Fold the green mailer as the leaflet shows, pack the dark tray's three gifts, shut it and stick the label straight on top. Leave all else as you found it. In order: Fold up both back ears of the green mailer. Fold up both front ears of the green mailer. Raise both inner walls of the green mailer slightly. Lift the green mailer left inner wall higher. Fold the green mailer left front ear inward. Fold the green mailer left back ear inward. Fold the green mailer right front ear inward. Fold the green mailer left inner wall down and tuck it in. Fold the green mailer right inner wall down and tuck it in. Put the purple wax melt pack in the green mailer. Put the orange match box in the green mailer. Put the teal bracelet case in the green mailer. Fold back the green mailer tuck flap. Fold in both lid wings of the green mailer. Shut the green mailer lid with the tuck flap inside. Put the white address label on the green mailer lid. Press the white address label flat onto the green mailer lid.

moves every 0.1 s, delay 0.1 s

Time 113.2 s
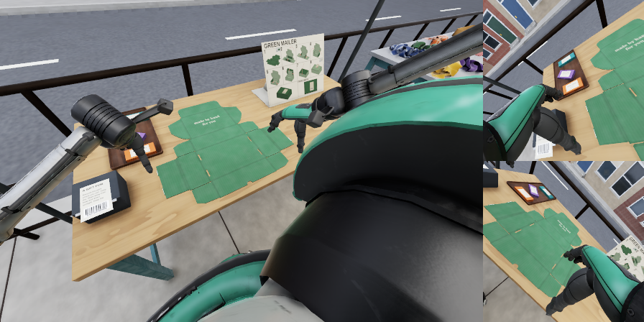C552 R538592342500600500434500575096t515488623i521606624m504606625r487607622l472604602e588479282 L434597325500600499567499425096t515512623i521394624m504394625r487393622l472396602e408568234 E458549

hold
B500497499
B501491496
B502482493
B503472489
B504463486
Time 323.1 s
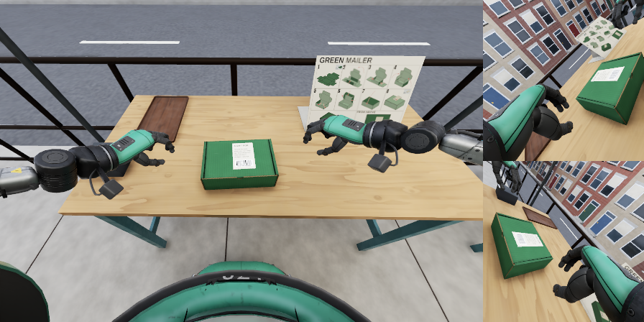C553 R553595333477594525436466569035t515522625i524572625m506572625r490540566l478539559e627537239 L443599327522591536452542423027t515474625i524432625m506432625r490460566l478461560e371523237 E500549

hold
hold
hold
hold
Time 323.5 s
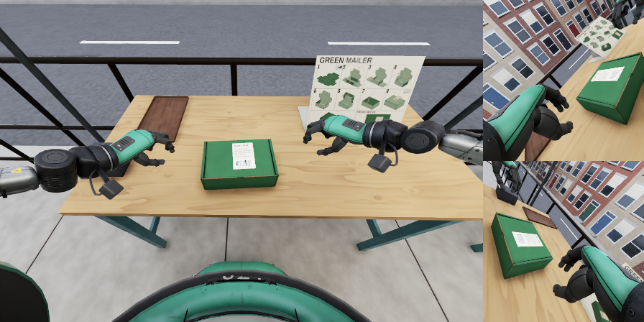C553 R553595333477594525436466569035t515522625i524572625m506572625r490540566l478539559e627537239 L443599327522591536452542423027t515474625i524432625m506432625r490460566l478461560e371523238 E500549

done
